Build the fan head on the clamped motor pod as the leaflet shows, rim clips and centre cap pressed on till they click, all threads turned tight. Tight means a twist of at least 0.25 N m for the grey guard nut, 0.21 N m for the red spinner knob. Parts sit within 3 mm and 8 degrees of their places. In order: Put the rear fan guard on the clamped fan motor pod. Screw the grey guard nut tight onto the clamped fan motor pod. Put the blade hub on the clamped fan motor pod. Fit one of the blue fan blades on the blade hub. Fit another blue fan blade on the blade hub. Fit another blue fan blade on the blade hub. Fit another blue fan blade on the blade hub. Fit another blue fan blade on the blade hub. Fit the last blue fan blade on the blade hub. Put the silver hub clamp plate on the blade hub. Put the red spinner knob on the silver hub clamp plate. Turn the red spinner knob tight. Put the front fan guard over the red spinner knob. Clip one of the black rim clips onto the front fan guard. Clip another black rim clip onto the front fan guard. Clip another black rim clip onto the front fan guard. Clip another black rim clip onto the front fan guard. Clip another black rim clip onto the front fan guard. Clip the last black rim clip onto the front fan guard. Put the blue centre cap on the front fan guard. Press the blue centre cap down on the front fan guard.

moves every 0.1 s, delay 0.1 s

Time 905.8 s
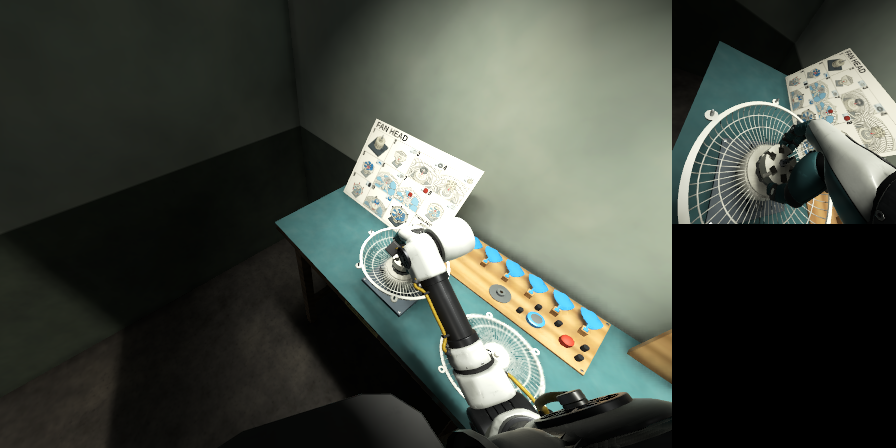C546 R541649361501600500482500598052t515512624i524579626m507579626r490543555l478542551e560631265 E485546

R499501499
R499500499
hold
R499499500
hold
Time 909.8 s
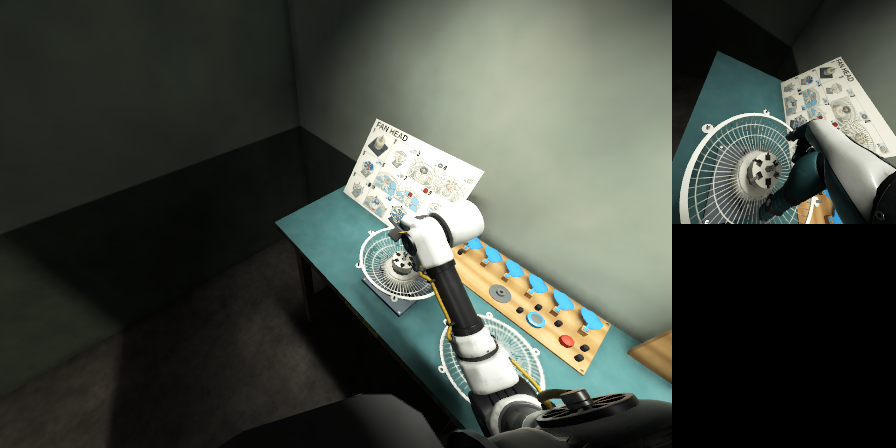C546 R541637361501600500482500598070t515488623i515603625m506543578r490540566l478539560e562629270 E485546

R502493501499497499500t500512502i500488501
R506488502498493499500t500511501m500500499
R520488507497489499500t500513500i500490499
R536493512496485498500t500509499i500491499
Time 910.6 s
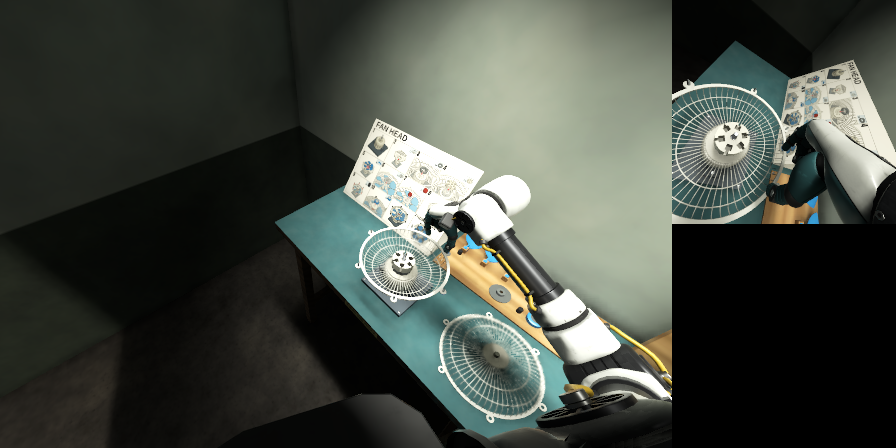C546 R567636367507600494456509589029t515515624i515576625m506543575r490540566l478539560e597602274 E485546

R561509502499490500500t500509500i500488500
R563512500500490500500t500509500i500489500
R562515498502491500500t500510500i500494500
R561519497505492499500t500501500
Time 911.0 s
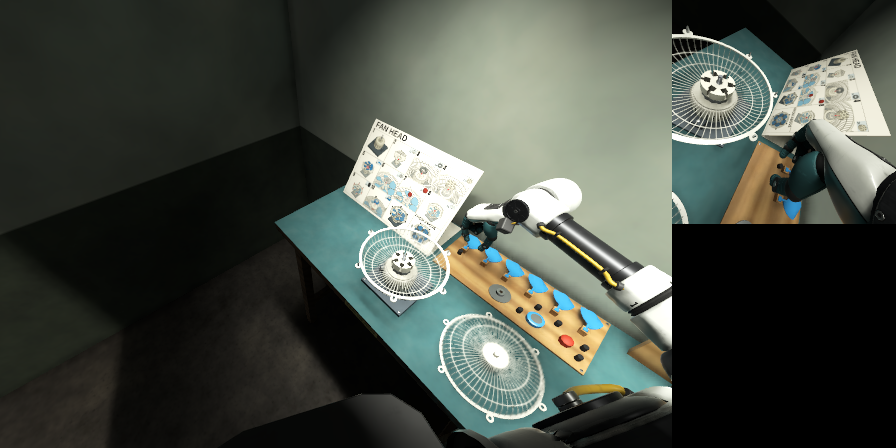C546 R592641368508600495444509582012t515526624i515563626m506543575r490540566l478539560e610582272 E485546

R557524496507493497500t501504499i501493498m500500499r500500499l500500499
R553530495508495495500t500504500i500498500m500501500r500499500l501500500
R547536495509497493500t500504500r500500501
R541540495510498492500t500503501r500500501
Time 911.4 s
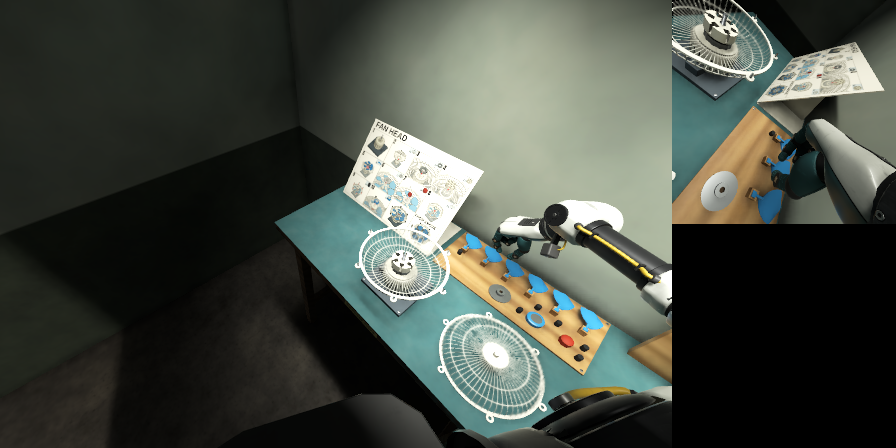C546 R615653367514599506438504578006t515531624i516560625m506544574r490540566l479539560e610582270 E485546

R529536496509499493500t500504499i500496499m500500499r500500499
R515528497506499495500t500501500i500501500m500499500r500500499
R505517499504499497500r499500500
R500508500r500500501
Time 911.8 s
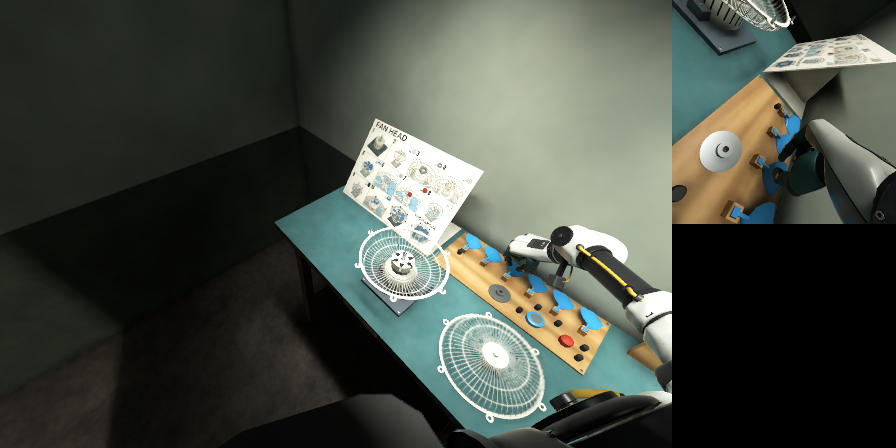C546 R624666366520597516437501578004t515533624i516560625m506543574r490540566l479539560e606591270 E485546

R499502500
hold
hold
hold
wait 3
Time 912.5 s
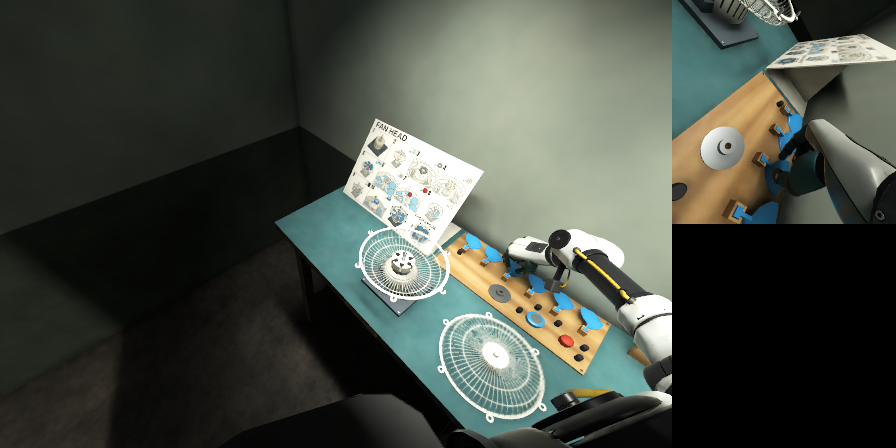C546 R624667366521596516437500578005t515532624i516561625m506543575r490540566l479539560e606592270 E485546

hold
hold
R498497498
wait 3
R499502499
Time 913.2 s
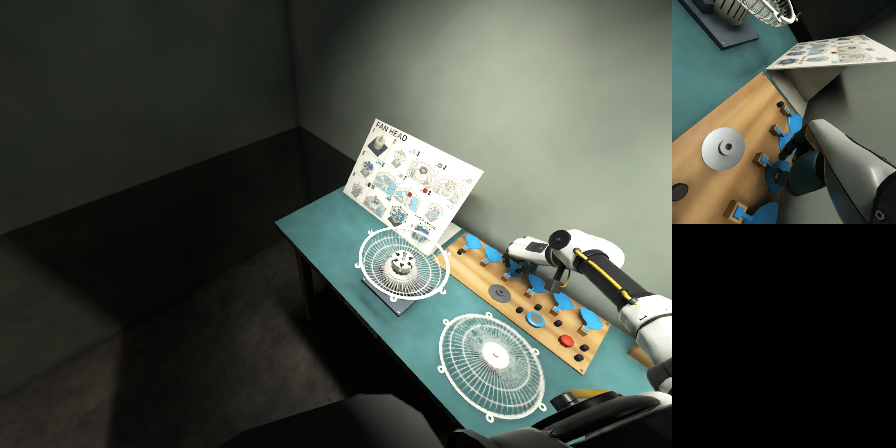C546 R624667366521596516437500578005t515532624i516561625m506543575r490540566l479539560e606591270 E485546

R499507498
R499510498
R499509499
R499506499
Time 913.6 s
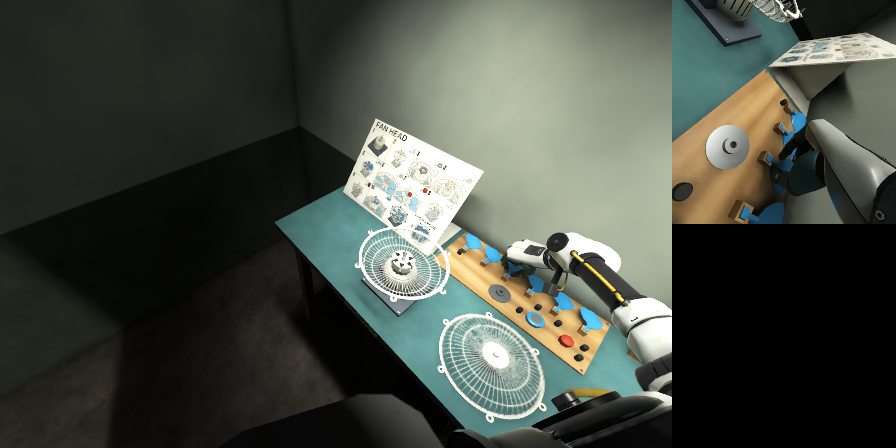C546 R624671366521596516437500578005t515532624i516561625m506543575r490540566l479539560e604594271 E485546

R498504499
R499501499
hold
hold
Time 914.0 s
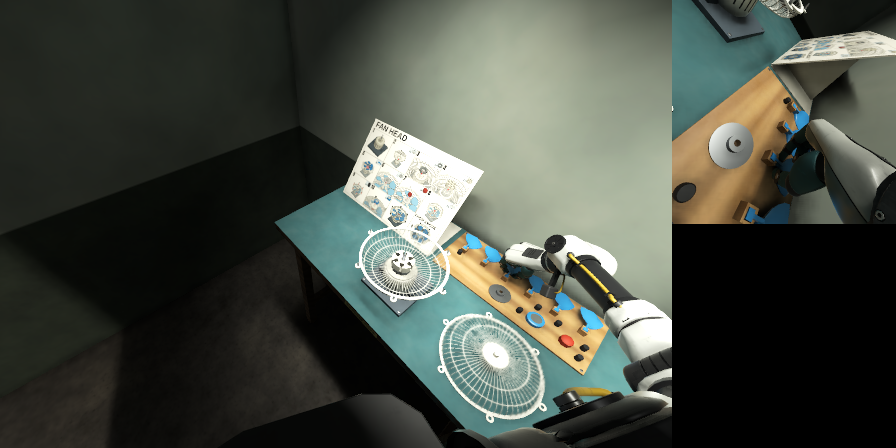C546 R624672366521596516437500578005t515532624i516561625m506543575r490540566l479539560e603596271 E485546

hold
Rt500505500i500495500
hold
Rt500505500i501494500
Rt500505500i501494500
Rt500505500i501495500
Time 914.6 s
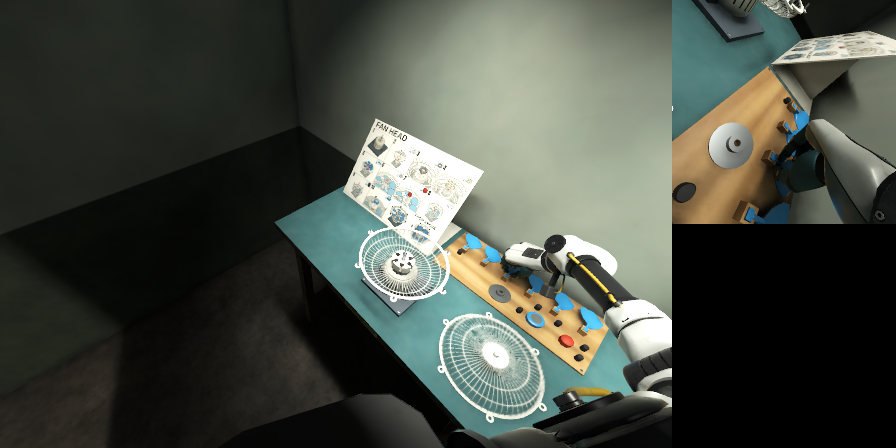C546 R624672366521596516437500578000t515537624i516556626m506543574r490540566l479539560e603596271 E485546

Rt500502500
Rt501504498i501494497m500500499r500500499l500500499
Rt501509497i502490496m500500497r500500497l500500498
Rt501512495i502488495l500500497
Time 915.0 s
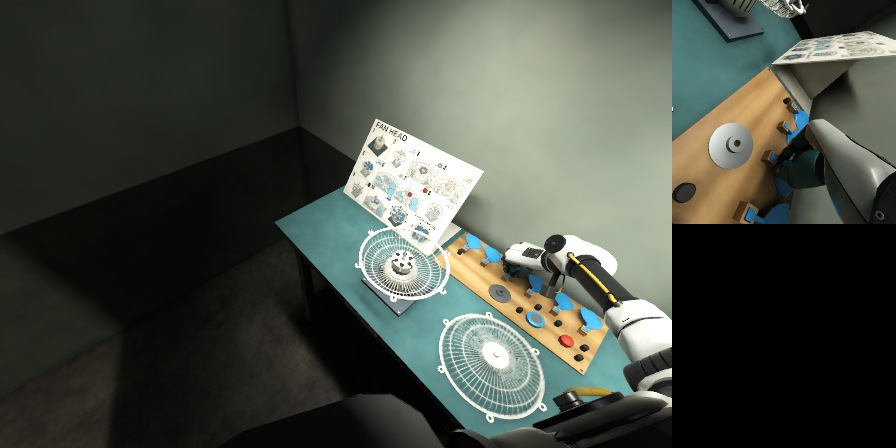C546 R624672366521596516437500578000t515538625i517554626m506543574r490540566l479539559e603596271 E485546

Rt500508497i501492497m500500497r500500497
Rt500504498i500495498m500500497r500500497l501500497
Rt500504499m500500497r500500497
Rm500500497l500501498
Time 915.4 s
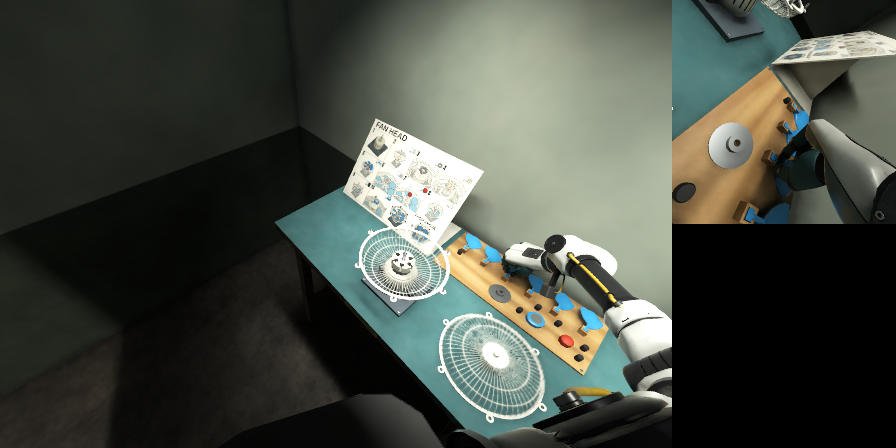C546 R624672366521596516437500578000t515539624i516554625m506543570r490540562l479539556e603596271 E485546

Rr500501498
hold
Rm500501499l501499500
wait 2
Rl501499500
hold
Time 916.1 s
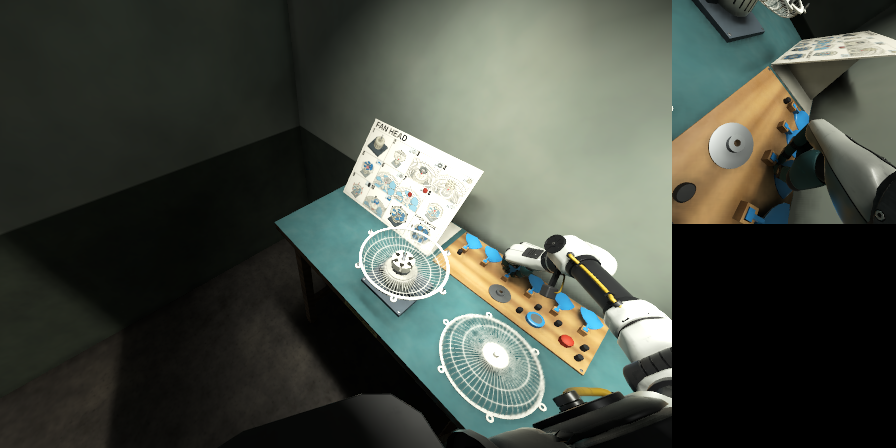C546 R624672366521596516437500578000t515538624i516554625m506544567r491541560l480538554e603596271 E485546

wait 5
R498486499
R494472500500498500500
R483460501498493500500
R469456502496488501500
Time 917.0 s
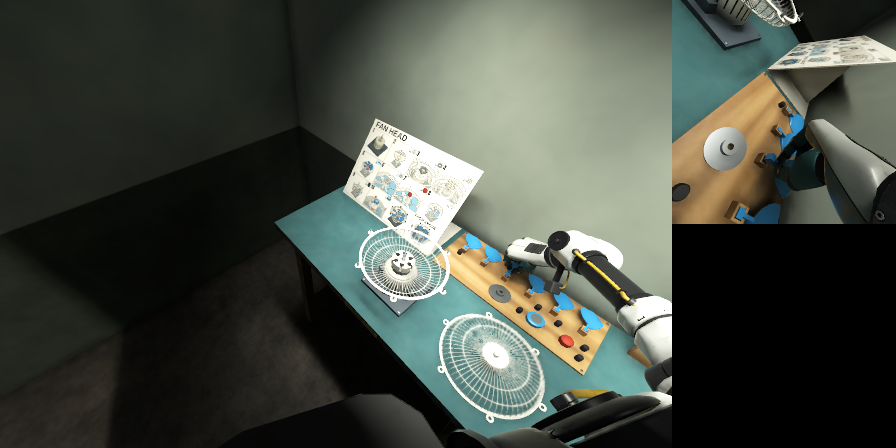C546 R621664366520597516434501575000t515538624i516554625m506544567r491541560l480538554e607588269 E485546

R458456504496486502500
R452459505496486504500
R448464506497487504500
R445467507498487504500
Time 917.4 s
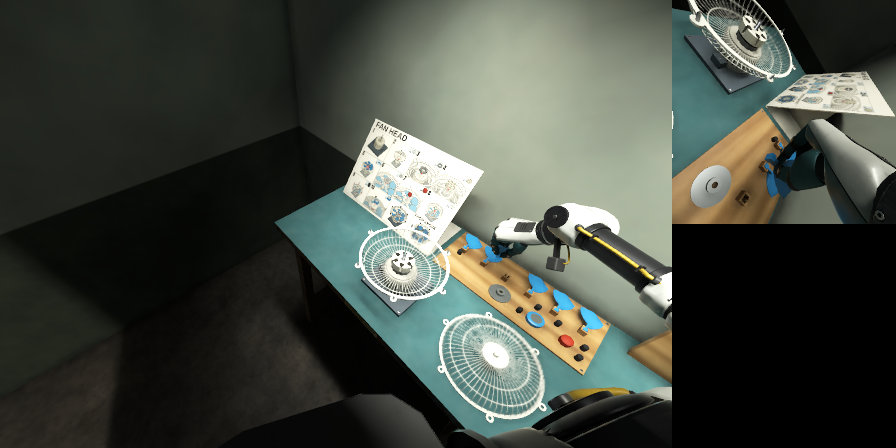C546 R603648368514598515421502561000t515538624i516554625m506544567r491541560l480538554e611580271 E485546

R443473505500487503500
R441476504501488501500
R439481502502488499500
R437485501503488497500
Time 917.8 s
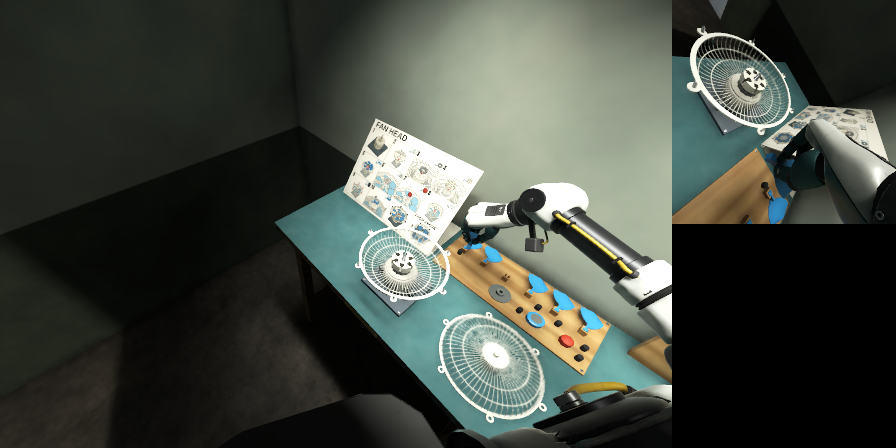C546 R579638370509598518411500546000t515538624i516554625m506544567r491541560l480538554e607587274 E485546

R436490499503489496500
R436494499503491496500
R440501497502493498500
R445508496502496500500
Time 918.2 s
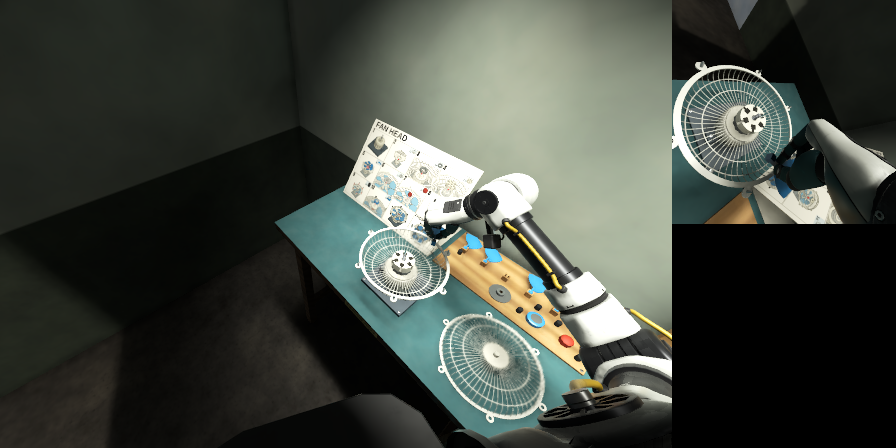C546 R554636370511597523406503534000t515538624i516554625m506544567r491541560l480538554e591607279 E485546

R462513496502498501500
R479513496502499501500
R493509497502499501500
R497505498
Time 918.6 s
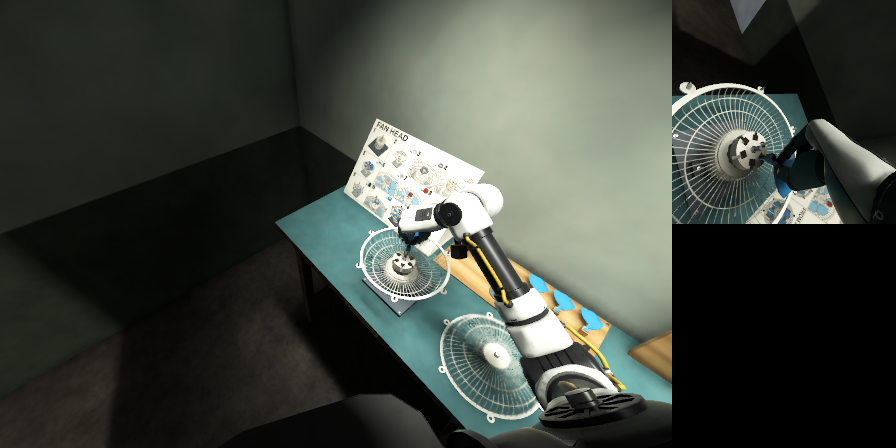C546 R544641369510596526405501531000t515538624i516554625m506544567r491541560l480538554e581616278 E485546

hold
hold
hold
hold
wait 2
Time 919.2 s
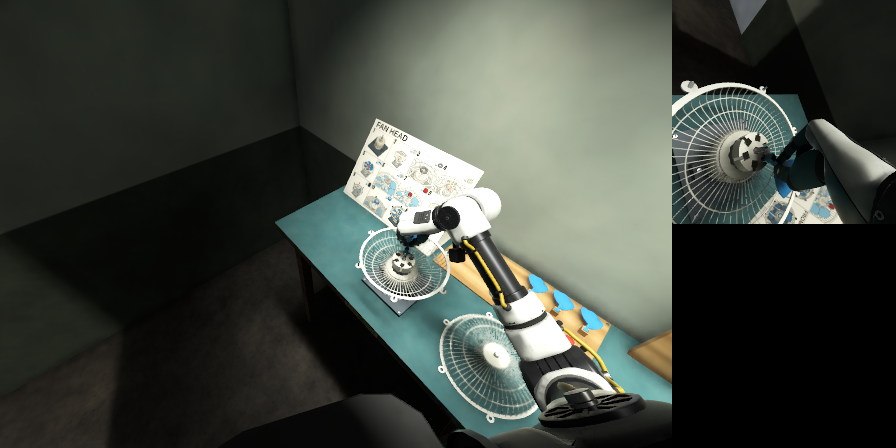C546 R544642369509596526405500531000t515538624i516554625m506544567r491541560l480538554e580617278 E485546

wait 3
R499499499500501500500
R499501499501502500500
R498503499502503501500
R497503499
R498501499
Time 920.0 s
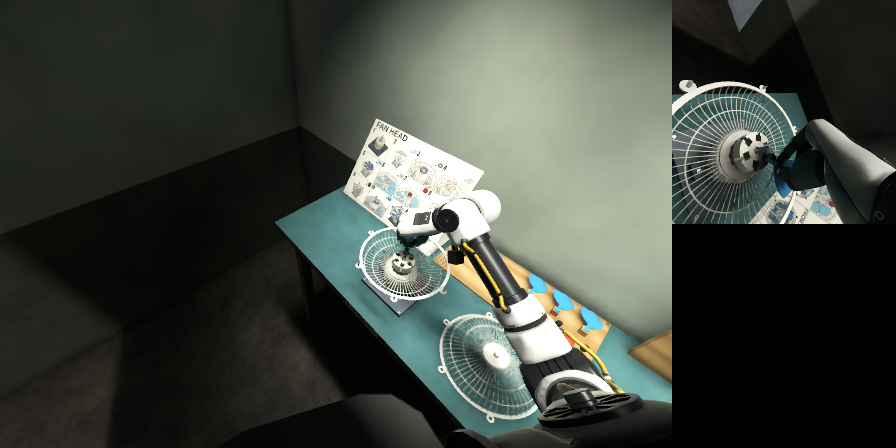C546 R544643369509596527406499534000t515538624i516554625m506544567r491541560l480538554e580618276 E485546

R500499500
R501499500
R501499499
R500500498
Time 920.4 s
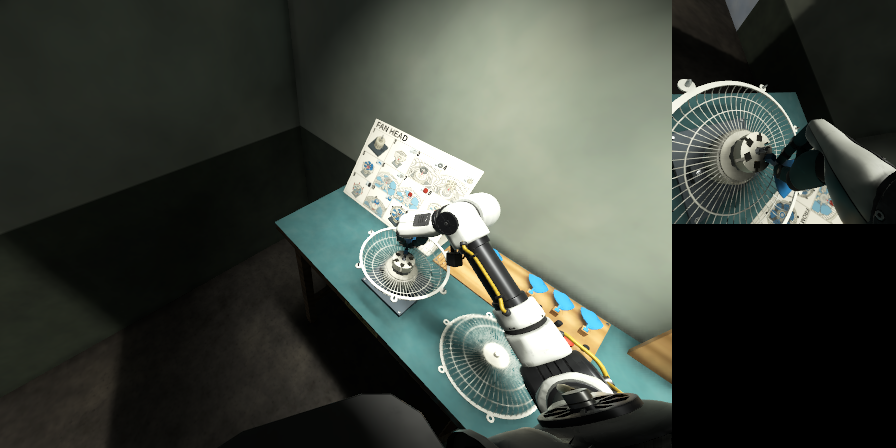C546 R544644369509596527406499534000t515538624i516554625m506544567r491541560l480538554e581617276 E485546

R498499497
R497499498
R497499500
R499500501
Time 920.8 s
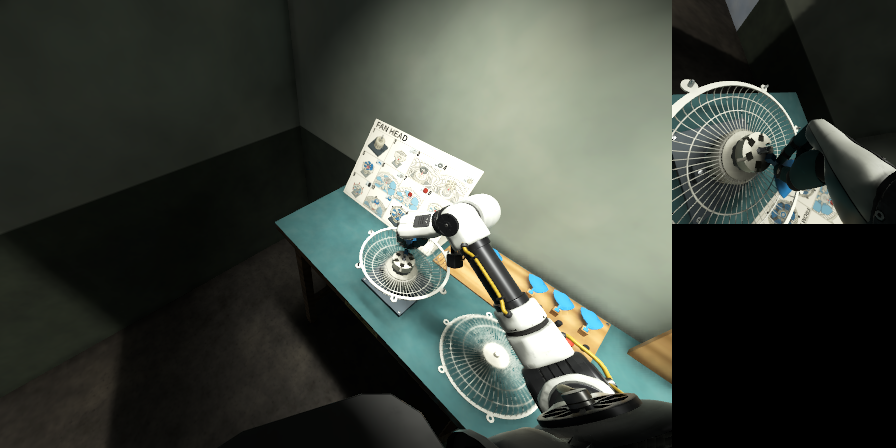C546 R543644369509596527406499534000t515538624i516554625m506544567r491541560l480538554e580618276 E485546

R500499501
R500499501
R499500499
R499501498
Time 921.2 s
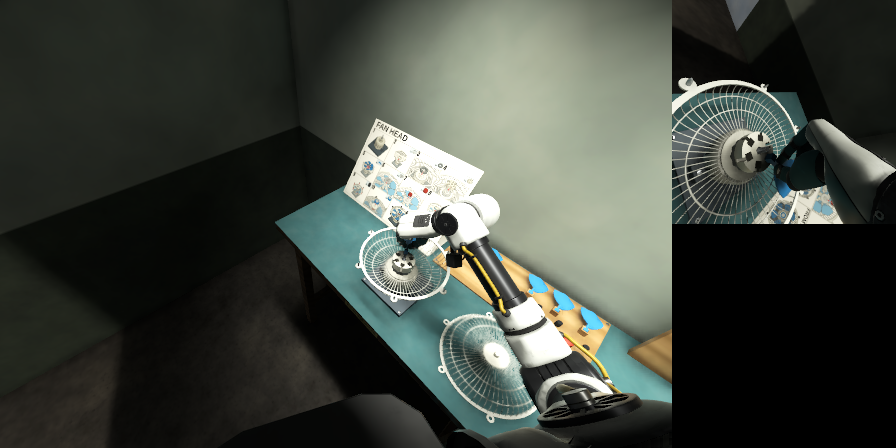C546 R544644369509596527406499534000t515538624i516554625m506544567r491541560l480538554e580618276 E485546

R499502499
R499503500500499499500
R498504500500498500500
R498503499500498500500
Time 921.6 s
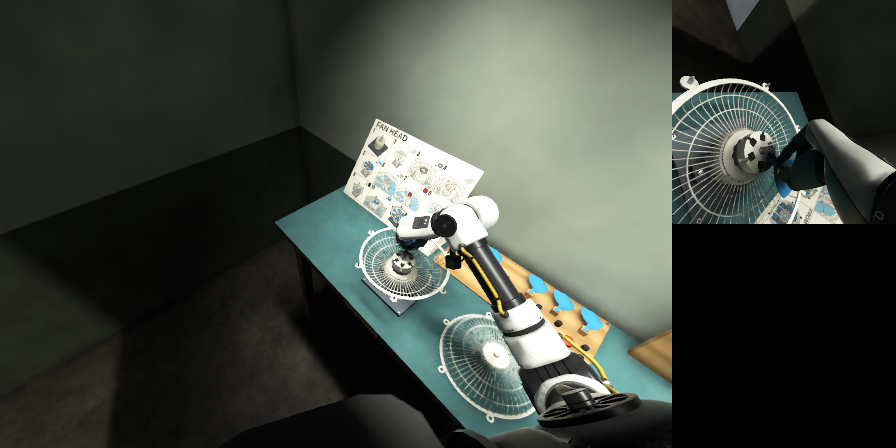C546 R544646369509596527406500533000t515538624i516554625m506544567r491541560l480538554e579618276 E485546

R499502499500498500500
R499502499
R499501500500499500500
hold
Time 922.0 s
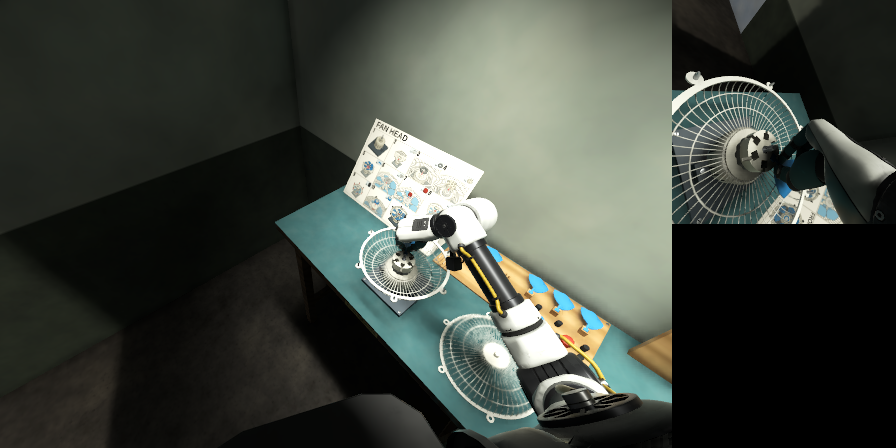C546 R543648369508596527405499531000t515538624i516554625m506544567r491541560l480538554e579619276 E485546

R499499499
hold
R499499499
hold
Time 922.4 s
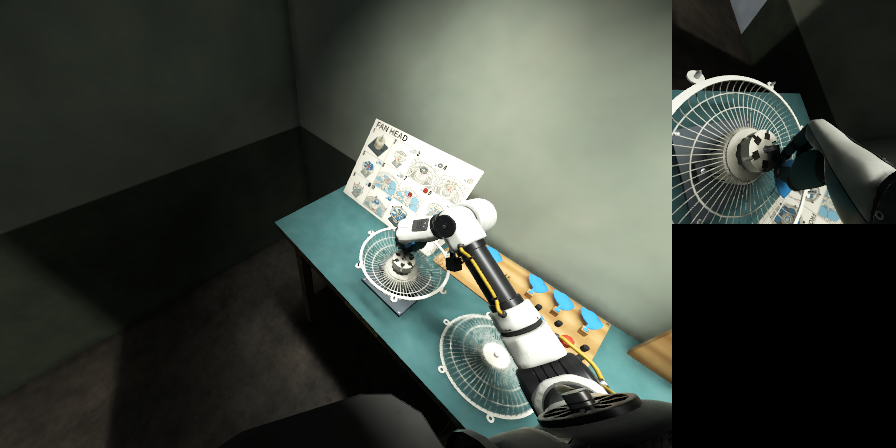C546 R543648369508596527405499531000t515538624i516554625m506544567r491541560l480538554e579619276 E485546

hold
hold
hold
R499499500
hold
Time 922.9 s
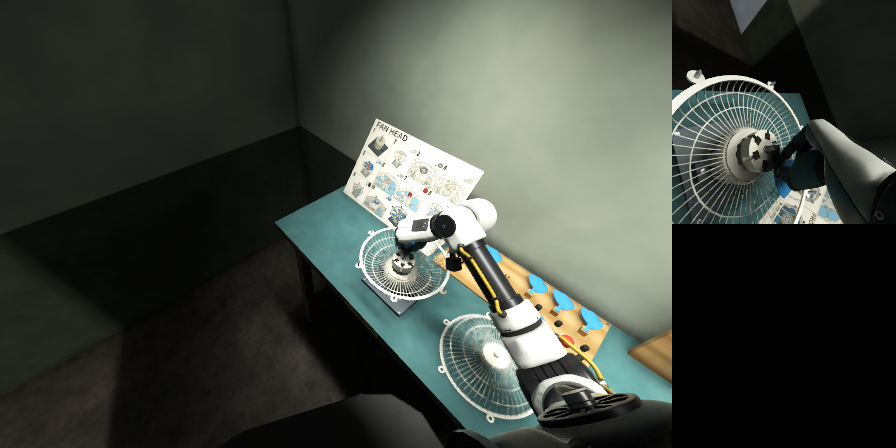C546 R543648369508596527405499531000t515538624i516554625m506544567r491541560l480538554e579619276 E485546

hold
hold
Rt500502499i500497499l499500500
Rt501500500i500499500l500500501
Rt500498500i500502500l501500500
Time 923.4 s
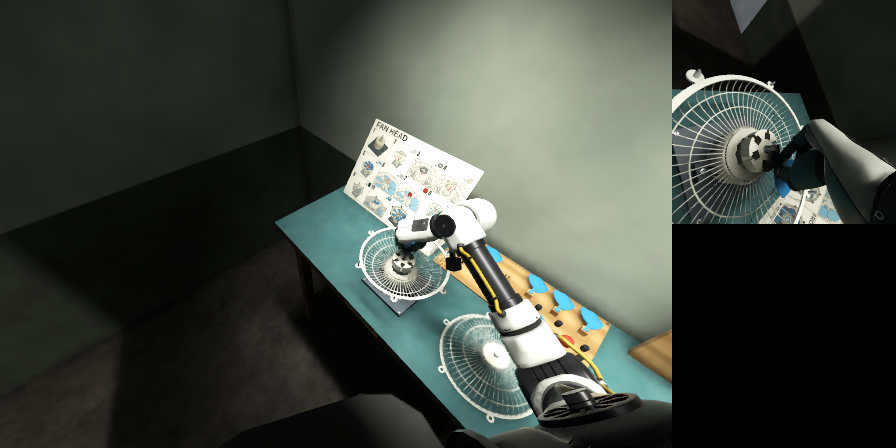C546 R543648369508596527405499531000t515538624i516554625m506544567r491541560l479538554e579619276 E485546

Rt500496500i499504500l501500500
Rt500494500i499507500m500500502r500500502l500500501
Rt500496500i499507500m500499503r500499503
Ri499504500m500499505l500500502
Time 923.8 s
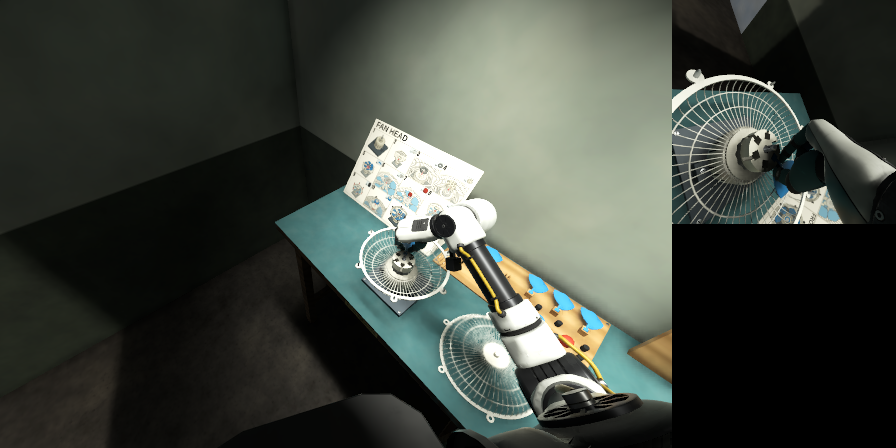C546 R543648369508596527405499531003t515533624i516559625m506544568r491541561l479538555e579619276 E485546

Rm500499504r500499503l500500502
R500492499m500500502
R501480500499501500500m500500502r499500502
R513472503495505501500r499500502l500500501
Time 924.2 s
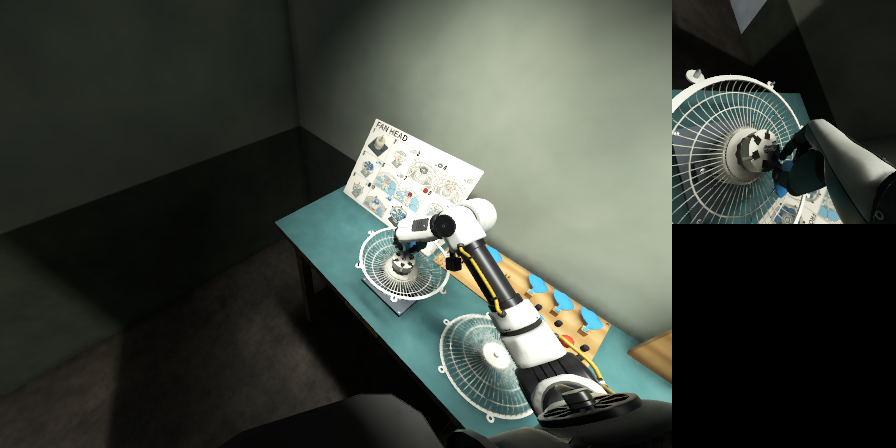C546 R544646369508596527405499531005t515532624i515561625m506543572r491539564l479538557e580617276 E485546

R534471508489510503500
R552479509487514504500r500501501l500501501
R562488509489515504500r500501501
R564498507493514503500l500501501
